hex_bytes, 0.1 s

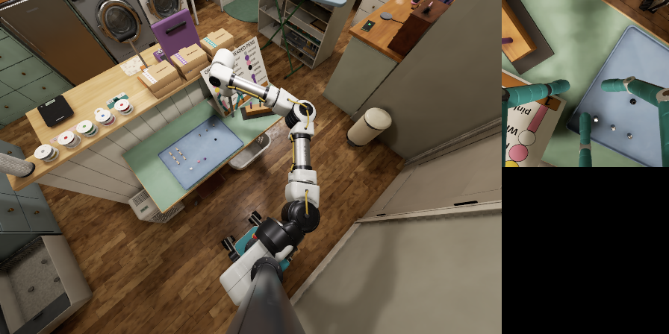R -107 782 631, 1 100 1, -74 1 -68, 46, tips 0 -29 200, 25 15 200, -26 15 199. Base. Camera 951, 0 93 36, 100 0 0

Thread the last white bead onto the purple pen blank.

82791A85D800800800BD4800800800800800800800800800800800800
